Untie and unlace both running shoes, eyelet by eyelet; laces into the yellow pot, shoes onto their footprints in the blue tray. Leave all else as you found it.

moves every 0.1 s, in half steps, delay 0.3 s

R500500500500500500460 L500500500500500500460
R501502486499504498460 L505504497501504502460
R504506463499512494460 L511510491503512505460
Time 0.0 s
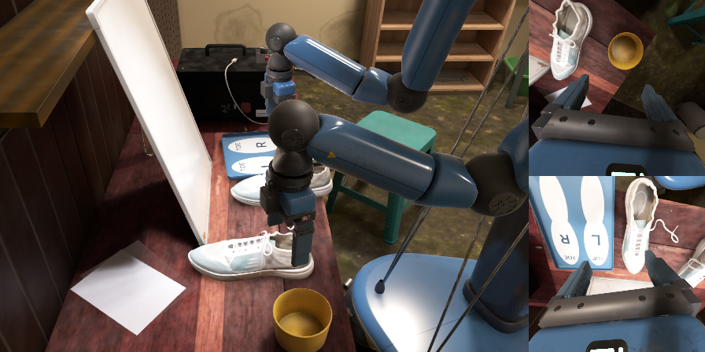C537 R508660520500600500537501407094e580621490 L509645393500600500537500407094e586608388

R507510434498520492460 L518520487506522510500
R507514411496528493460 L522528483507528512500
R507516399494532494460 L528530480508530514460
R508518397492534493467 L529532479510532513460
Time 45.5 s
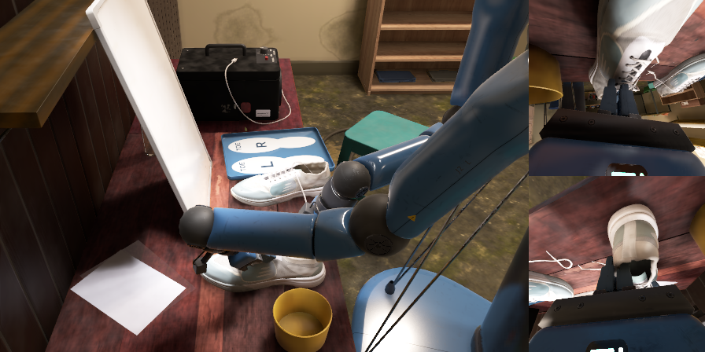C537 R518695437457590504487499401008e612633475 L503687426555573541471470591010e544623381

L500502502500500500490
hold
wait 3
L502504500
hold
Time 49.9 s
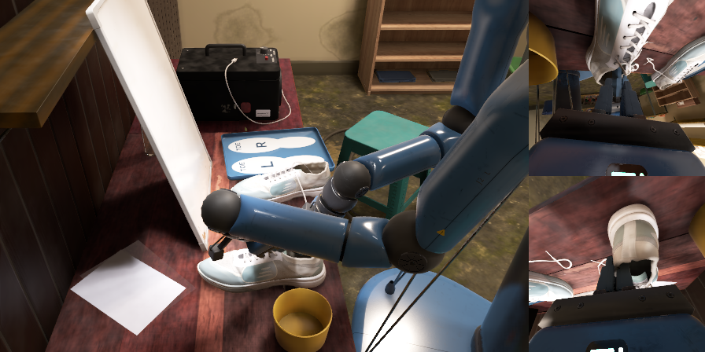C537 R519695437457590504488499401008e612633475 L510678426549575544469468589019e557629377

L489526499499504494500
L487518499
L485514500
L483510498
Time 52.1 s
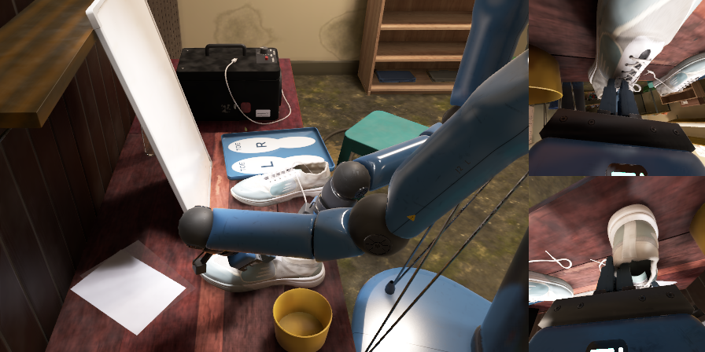C537 R518695437457590504488499401008e612633475 L502687426555572541471470591006e544623381

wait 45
L502502501
L504484509499500502500
L503462520498500507500
L491442537498498515500
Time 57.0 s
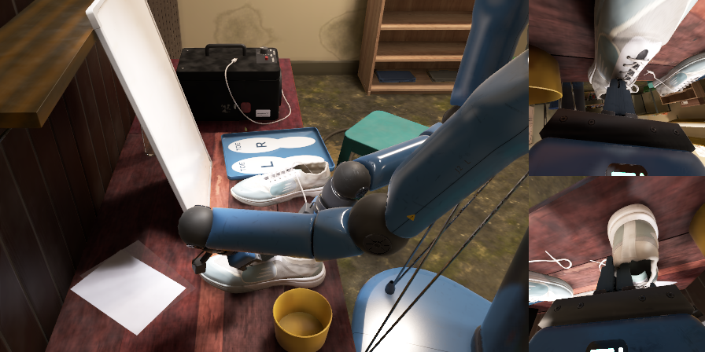C537 R518695437457590504488499401008e612633475 L502687426555573541471470591002e544623381

L480428550499500521500
L473420556500500523500
L472424559500500523500
L473462563500500525500
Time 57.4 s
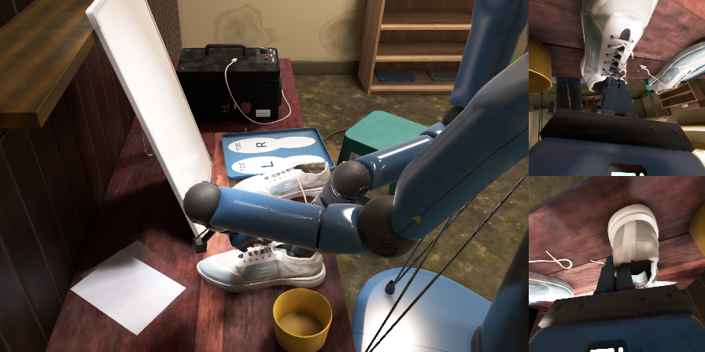C537 R519695437457590504488499401008e612633475 L501676433547579540474469591002e548625382

L471506565500500525500
L477548557501500520500
L482572544500500515500
L489568530501500510500
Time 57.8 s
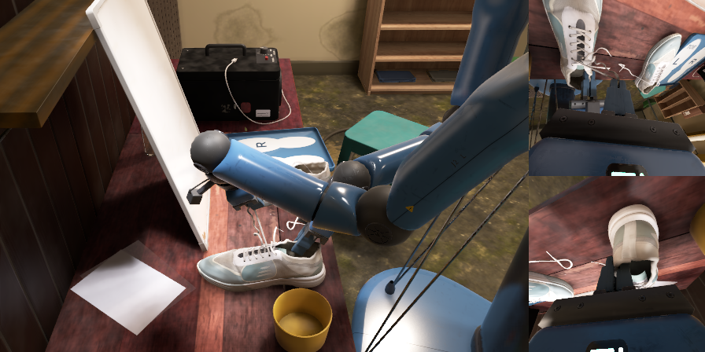C537 R519695437457590504487499401008e612633475 L494669449530587539481465592002e547623388

L492548518500500508500
L496524509
L499506504
hold
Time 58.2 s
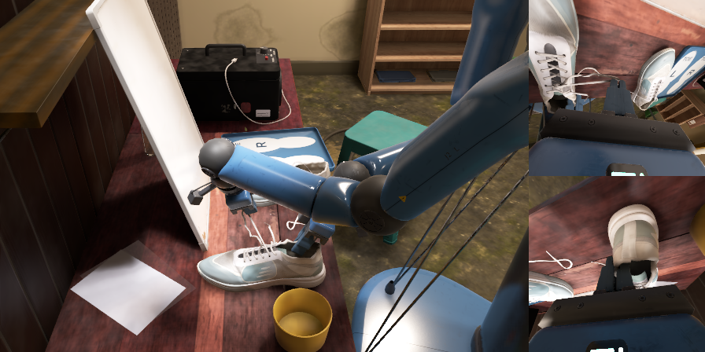C537 R519695437458590504488499401008e612633475 L492681454524589538484465592002e546622391

hold
hold
L500500500502500500517
hold
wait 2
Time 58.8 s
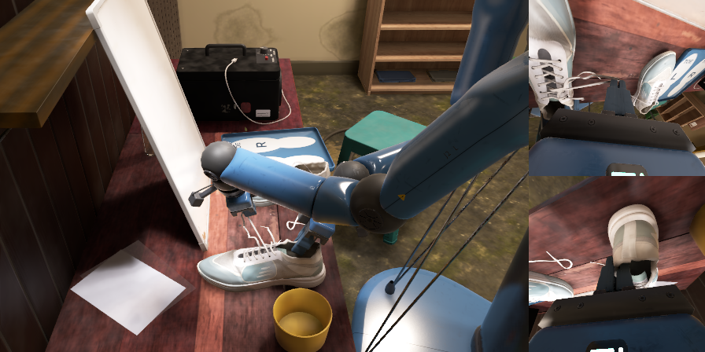C537 R519695437458590504488499401008e612633475 L491682455524589539484464592002e546622392

hold
hold
L500498500
L509484502499500496500
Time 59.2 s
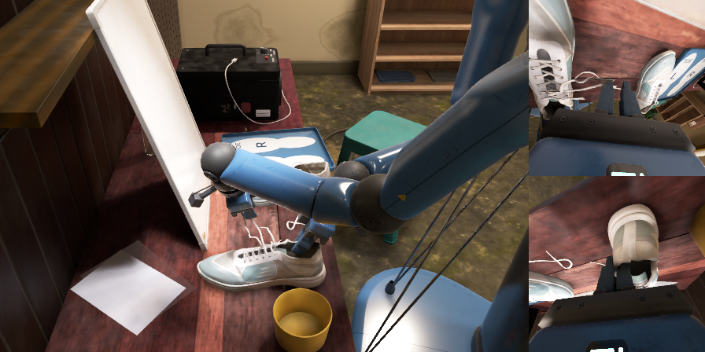C537 R519695437457590504488499401008e612633475 L491682455524589539484464592019e546622392

L519468501499500490500
L530470478502500483500
L538484445502500477500
L543498425501500473500
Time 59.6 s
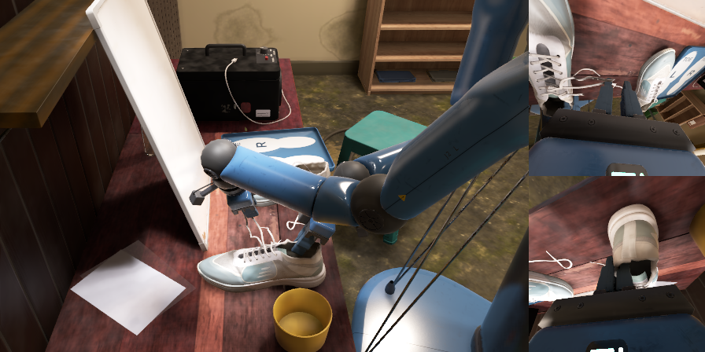C537 R519695437457590504488499401008e612633475 L494677455528588539482465592019e546622392

L543504419501500473500
L542508419502500475500
L539508424502498477500
L528506441503496487500
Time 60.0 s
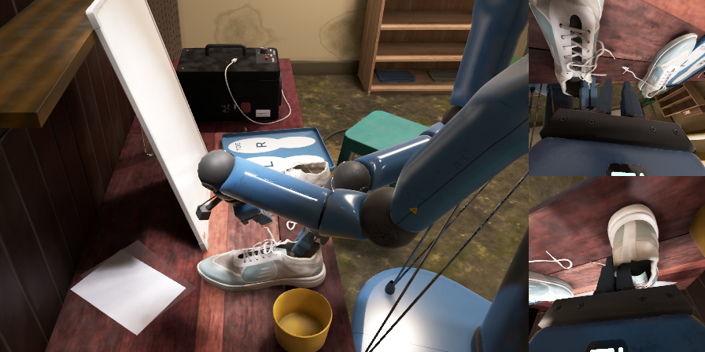C537 R519695437457590504488499401008e612633475 L503677440542581541476467591019e551625384

L519504460501494498500
L511502479
L505500495500498500500
hold
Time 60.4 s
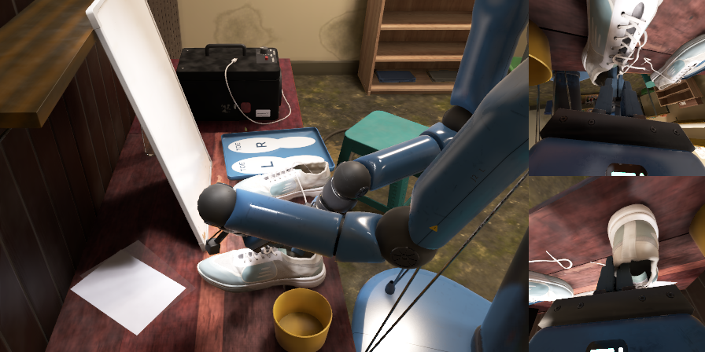C537 R519695437457590504488499401008e612633475 L509678427549575544470468590019e557628378

hold
L496518499499504494491
L492536500498508490500
L490534501498506492500
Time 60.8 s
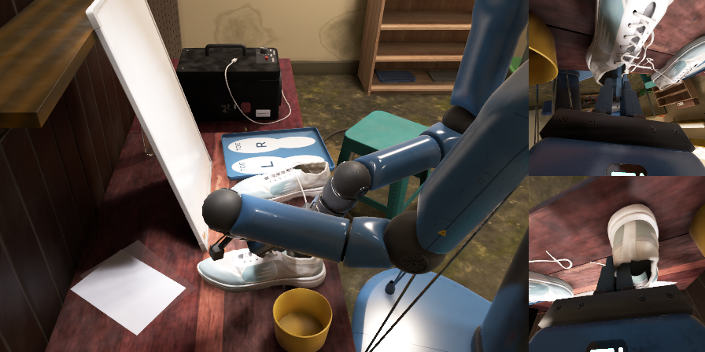C537 R519695437457590504488499401008e612633475 L510678426549575544469468589019e558629377

L490524501499504496500
L487516499
L485512498
L481508499
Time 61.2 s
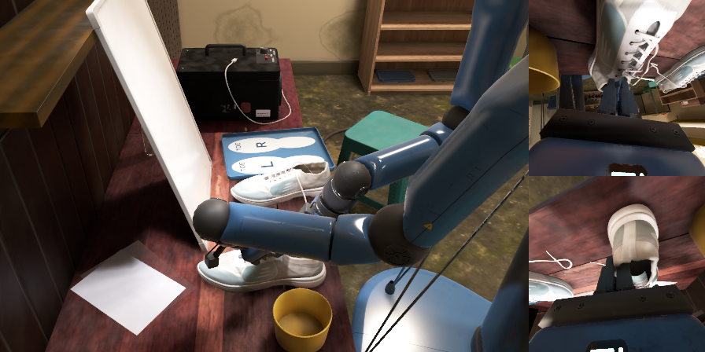C537 R519695437457590504488499401008e612633475 L508685426555573541471470591010e551626379

L479506499
L484506500
L490508501
hold
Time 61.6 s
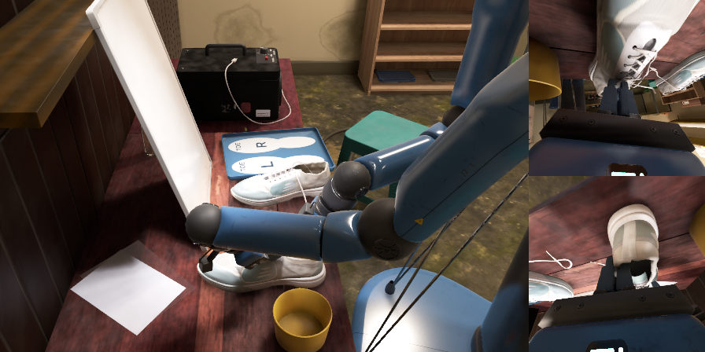C537 R518695437457590504487499401008e612633475 L505687426555573541472470591010e546624380

hold
hold
hold
hold
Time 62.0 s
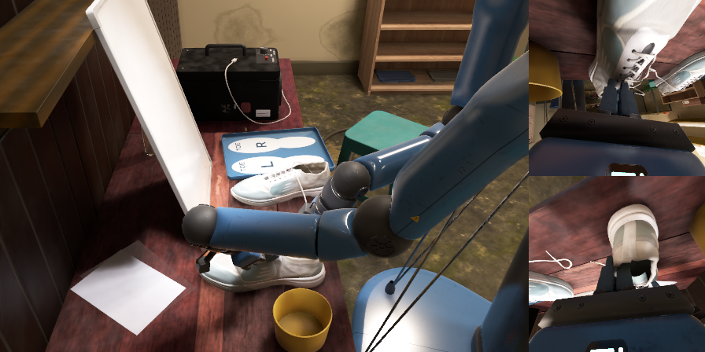C537 R518695437457590504487499401008e612633474 L504687426556572541472470591010e545624380

L492504500
L490502501
L490504501
L490508501
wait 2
L498496500
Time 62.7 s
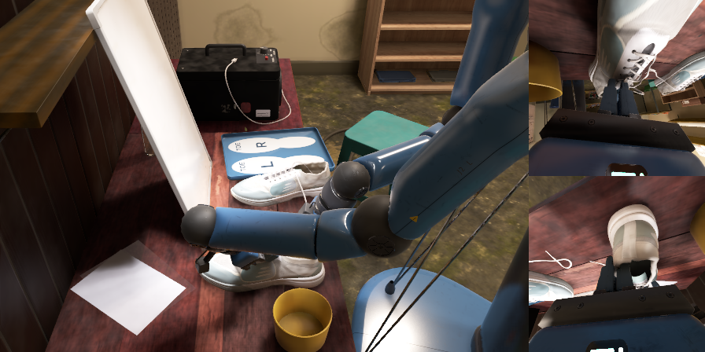C537 R518695437457590505487499401008e611633474 L504687426556572541472470591010e545623381

L504486501
L511480501
L515480500
L508488500
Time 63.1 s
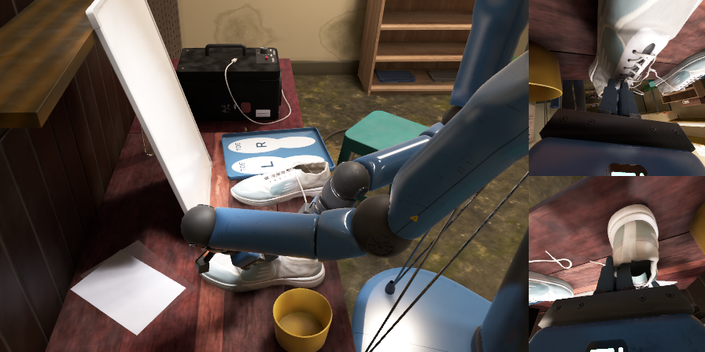C537 R518695437457590504488499401008e612633475 L504685426555573541471470591010e547624380

hold
hold
hold
hold
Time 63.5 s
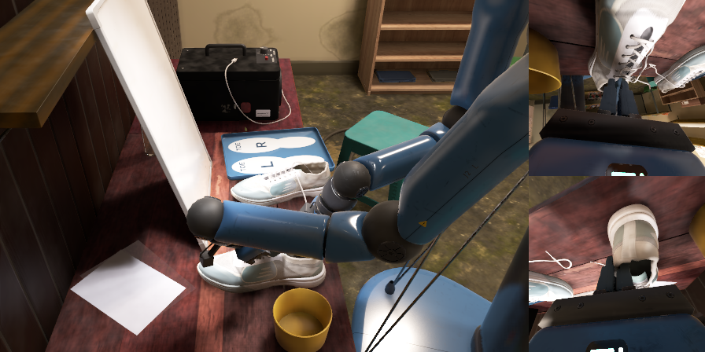C537 R519695437457590504488499401008e612633475 L506683426555573541471470591010e550626380

hold
hold
L498508499
L496516499
L496516499
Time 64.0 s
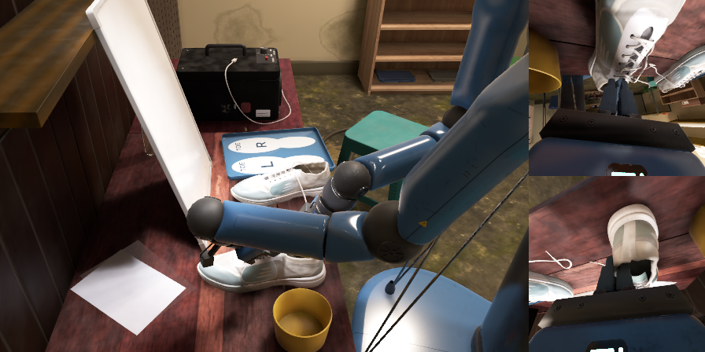C537 R519695437457590504488499401008e612633475 L506683426555573541471470591010e549626380

L496514499
L493510498
L489506499
L492504500
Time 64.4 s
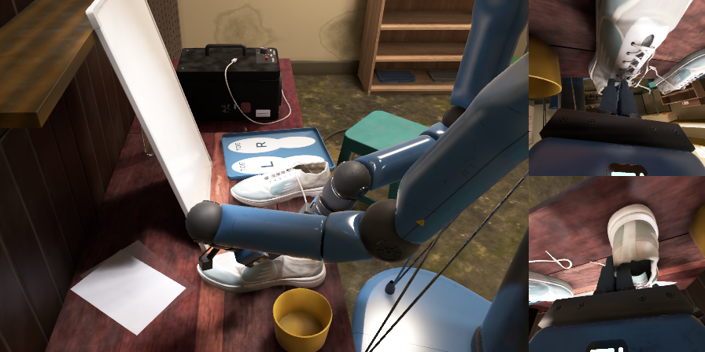C537 R519695437457590504488499401008e612633475 L505686426555573541471470591010e548625380

L496504501
hold
hold
L498500500
